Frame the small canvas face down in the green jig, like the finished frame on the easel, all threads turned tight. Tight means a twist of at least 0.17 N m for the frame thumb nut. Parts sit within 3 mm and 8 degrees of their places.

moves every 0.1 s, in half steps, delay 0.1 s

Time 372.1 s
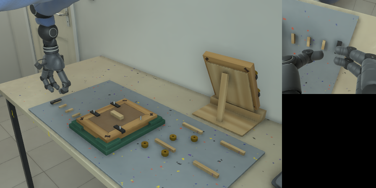C526 R404637535501600499426501567025t500475659i515523660m485523660e469509460

R474550523503518501500
R491532505
R499514498502502499500
hold
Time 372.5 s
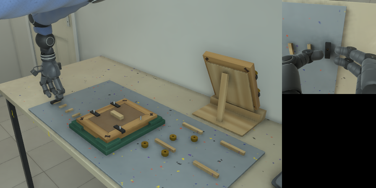C526 R401645538500600500431500573025t500475659i515523660m485523660e466516463

hold
R497508499
R499516498
R499516498
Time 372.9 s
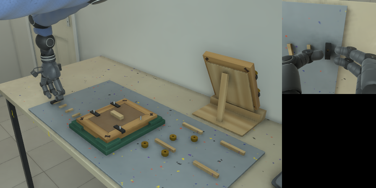C526 R401647537500600500431500573025t500475659i515523660m485523660e466517464

R499510498
R497506499
hold
R498498501
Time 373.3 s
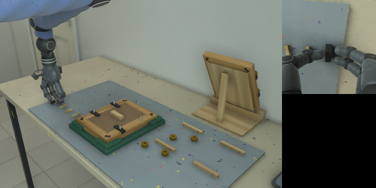C526 R401649537500600500431500573025t500475659i515523660m485523660e467519464

hold
Rt500506500i500496500m500495500
Rt500507500i500495500
Ri500495500m500495500
Rt500504500i500495500m500495500
Ri500495500m500495500
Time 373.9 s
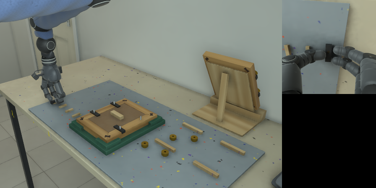C526 R401649537500600500431500573014t500482659i515519660m485519660e467519464

Rt500503500i500495500m500495500
Rt500500499i500495500m500495500
Ri500499499m500499499
Rt500503497i500499498m500498498
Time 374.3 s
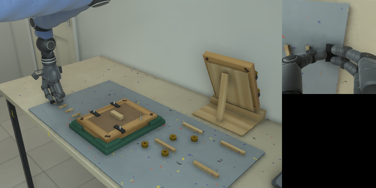C526 R401649537500600500431500573009t500482659i515514661m485513661e467519464

hold
R497496499t500505498i500498499m500497499
R497490499i500497499
R497478499t500505498i500496499
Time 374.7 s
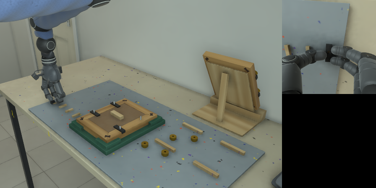C526 R401649537500600500431500573009t500483659i515514660m485514660e467519464

R502446496500494500500t500505497m500495497e506464491
R514414492500488500500e517438478
R536404478500478500500e530428461
R561418462500468500500e545430440
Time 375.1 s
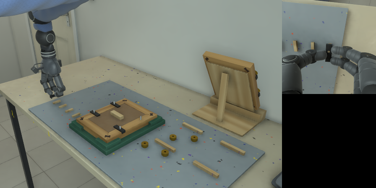C526 R403639537500600500428500570008t500483659i515514660m485514660e469511461

R583444452498460501500
R595472444498456501500
R600490441498454501500
R600498441499452498500e551476419
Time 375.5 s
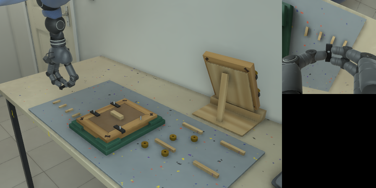C526 R422626525500600501410499544008t500483659i515514660m485514660e483498442

R600498441499452498500e545474421
R598496442499454498500e543478420
R600498441499454498500e540482419
R600498441499454498500e535482420
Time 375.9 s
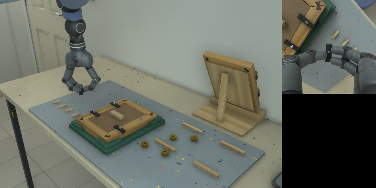C526 R441626515500600501401500515008t500483659i515514660m485514660e490493429

R601498443500454500500e530482423
R601496443500452500500e529486421
R600496441499452498500e527490422
R600498441499454498500e522490428
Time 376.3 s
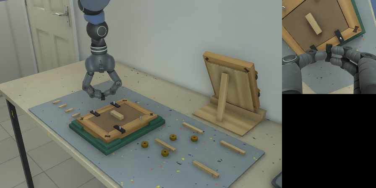C526 R466627501499600501403499476008t500483659i515514660m485514660e498488407

R601500443499454498500e518488433
R598504442499454498500e519500432
R591516446499456498500e525532433
R580530454499462498500e523542446
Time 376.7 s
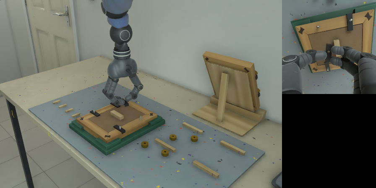C526 R487628488499600500417500445008t500483659i515514660m485514660e502489392

R552538470499474498500
R520532487499486498500
R501518497
hold
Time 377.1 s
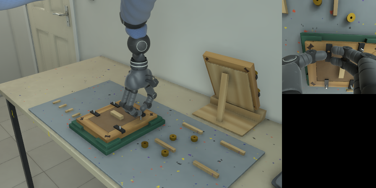C526 R497635483499600500427499432008t500483659i515514660m485514660e504494389

R497496499502500499500
R497496499
R497498499
R497500502
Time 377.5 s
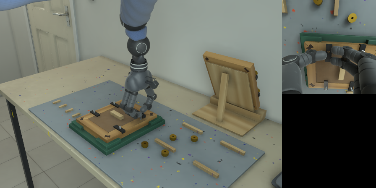C526 R497635482500600500427500432008t500483659i515514660m485514660e504494388

R497502502501498502500
R497502502
R497502499
R497504499
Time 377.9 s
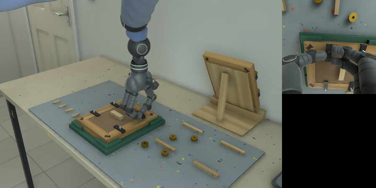C526 R497636483499600501428500431008t500483659i515514660m485514660e504495388

R497508499
R498508501
R498508501e505524497
R498508501e506528494
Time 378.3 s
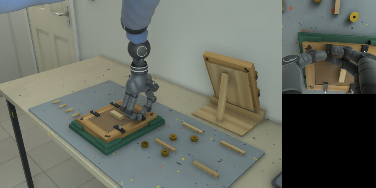C526 R497638483499600501428500431008t500483659i515514660m485514660e505497388

R497510499e506528494
R497506499e505526497
hold
R497498499
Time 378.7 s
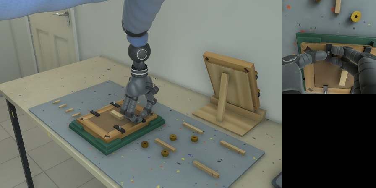C526 R497640483499600501428500431008t500483659i515514660m485514660e506501387

hold
hold
R498500501t500503499i500497499m500498499
Rt500501500i500499500m500499500
